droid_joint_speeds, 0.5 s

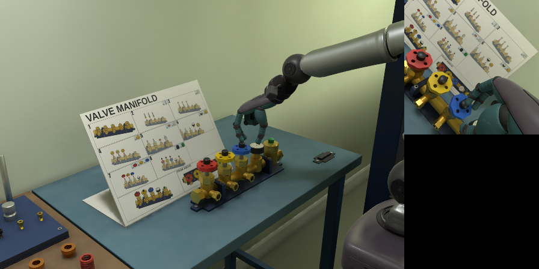R joints 14 -2 19 114 13 31 -19, 482 74 152, 1 0 -100, 97 26 1, 30, tips 15 24 125, 24 69 125, 6 69 126, -10 40 65, -22 40 58. Torso joints 604. Base. Camera -217 966 632, 65 -65 -38, -71 -70 -1

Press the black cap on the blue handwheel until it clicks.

[0.00, 0.01, 0.00, 0.04, 0.02, -0.04, -0.03, 0.69, 0.000, 0.000, 0.000, 0.000, 0.000, 0.000, 0.000, 0.000, 0.000, 0.000, 0.000, 0.000, 0.001, -0.002, 0.003, -0.001, 0.000, 0.000, 0.000]
